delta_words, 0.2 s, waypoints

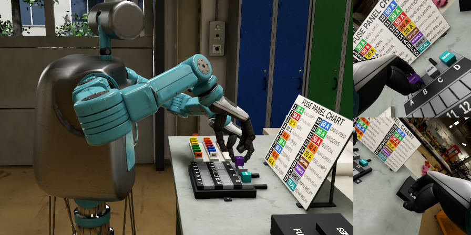R 144 313 967, 0 100 0, 100 0 7, 27, tips 15 26 124, 21 68 126, 4 68 125. L 227 475 1328, 2 100 0, -100 2 -6, 22, tips 15 -28 124, 21 -65 125, 4 -66 124. Base. Camera 559, 0 24 97, 100 -1 0

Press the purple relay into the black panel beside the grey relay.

R right 0t500500500i500500500m500500500 L left 1 down 1 away 1 tipaway 0 close 15t502475491i500516495m501509497 B500500500
